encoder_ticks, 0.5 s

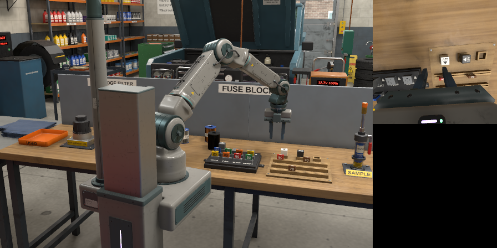R joints 11 47 -20 78 20 55 134, 630 -246 99, 5 0 -100, 16 -99 1, 38. Torso joints 544. Base. Camera -1037 -627 615, 86 43 -27, 44 -90 0
2179,2585,1815,2937,2275,2679,3576,38,544,0,0,2048

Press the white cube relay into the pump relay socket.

2214,2684,1807,2799,2266,2750,3581,38,544,0,0,2048
